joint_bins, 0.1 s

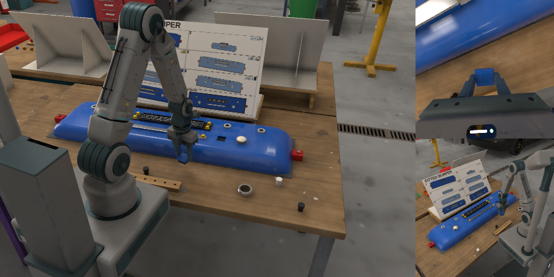R joints 5 29 -3 133 3 17 -1, 420 -49 72, 1 -1 -100, -15 -99 1, 43. Torso joints 578. Base. Camera -504 -559 890, 75 33 -57, 41 -91 0

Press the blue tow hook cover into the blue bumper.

133 128 129 116 125 140 121 76 128 128 128 128
